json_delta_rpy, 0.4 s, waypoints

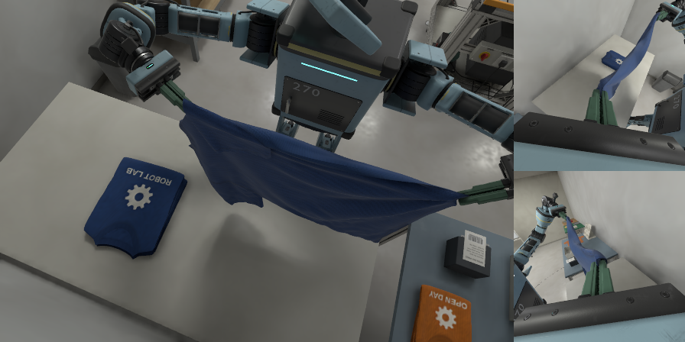R 450 -266 609, 33 92 -21, 94 -34 1, 3. L 447 332 625, 35 -74 -57, -90 -43 0, 2. Base. Camera 787 13 1159, -41 -12 -91, -37 93 4

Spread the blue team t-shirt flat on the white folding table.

{"right": {"position": {"x": 2.9, "y": 0.0, "z": -1.0}, "rotation": {"roll": 0.1, "pitch": 0.1, "yaw": 0.1}, "grip": 0.05}, "left": {"position": {"x": 3.0, "y": 0.0, "z": -1.1}, "rotation": {"roll": -0.1, "pitch": 0.2, "yaw": 0.0}, "grip": 0.00}, "base": {"forward": 13.4, "left": 0.0, "turn_left": 0.0}}
